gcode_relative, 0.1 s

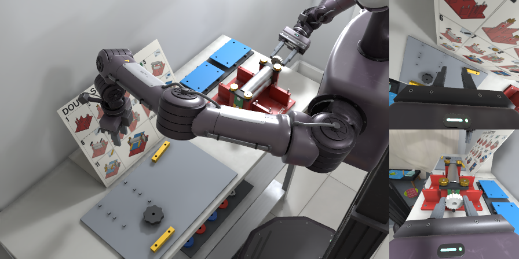R 368 -392 114, 21 92 -34, 97 -18 13, 42. L 626 235 186, 0 0 -100, 19 -98 0, 36. Base. Camera 38 831 1206, 31 -55 -77, -87 -49 0

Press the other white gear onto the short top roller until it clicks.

T1 G91 G1 X-0.1 Y1.2 Z-0.2 A0.0 B0.0 C0.0 S32.5
